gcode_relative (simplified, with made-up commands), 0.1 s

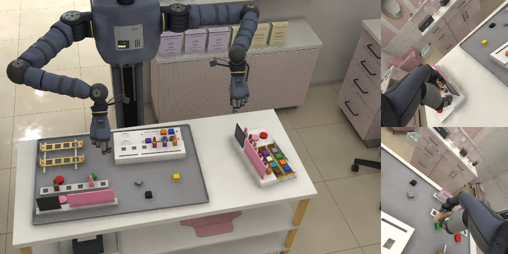R 560 -156 154, 5 -4 -100, 100 -5 5, 13, tips 15 32 124, 24 61 125, 6 61 125, -10 42 57, -22 41 52. L 460 390 198, 1 0 -100, -100 10 -1, 21, tips 15 -22 124, 15 -72 125, 6 -44 74, -10 -40 66, -21 -39 60. Base. Camera 1764 -156 1468, -68 19 -71, 22 97 5

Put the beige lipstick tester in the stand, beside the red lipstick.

T1 G91 G1 X-11.2 Y21.9 Z-4.5 A-0.3 B-0.2 C0.0 S0.0
T1 M100 (middle) -0.1 -1.1 -0.2
T1 M100 (little) -0.4 0.9 -0.8
T2 G91 G1 X0.0 Y0.0 Z0.0 A0.0 B0.0 C0.0 S21.0
